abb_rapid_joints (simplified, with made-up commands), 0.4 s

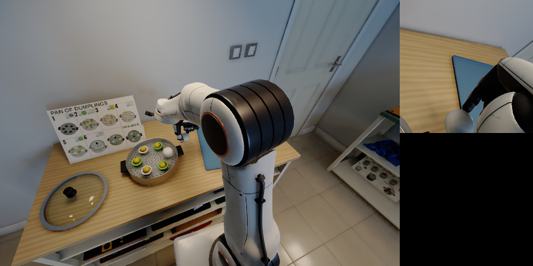R joints -14 11 114 -61 48 75, 628 37 140, 0 -2 -100, 77 -64 1, 28, tips 21 31 176, 21 99 178, 9 62 97, -14 58 86, -31 56 78. Torso joints 528. Base. Camera 20 133 748, 69 -20 -70, -29 -96 0
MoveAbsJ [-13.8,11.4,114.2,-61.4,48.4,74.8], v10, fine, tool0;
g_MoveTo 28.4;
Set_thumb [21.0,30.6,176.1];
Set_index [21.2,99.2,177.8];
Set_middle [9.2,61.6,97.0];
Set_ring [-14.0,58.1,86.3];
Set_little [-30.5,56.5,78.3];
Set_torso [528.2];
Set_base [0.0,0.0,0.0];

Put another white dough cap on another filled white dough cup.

MoveAbsJ [-23.2,16.4,107.5,-59.9,51.0,73.5], v300, fine, tool0;
g_MoveTo 13.6;
Set_thumb [21.2,34.2,175.7];
Set_index [21.6,96.3,177.5];
Set_middle [9.1,61.7,97.0];
Set_ring [-14.1,58.3,85.9];
Set_little [-30.0,56.4,78.3];
Set_base [0.2,-0.2,0.0];
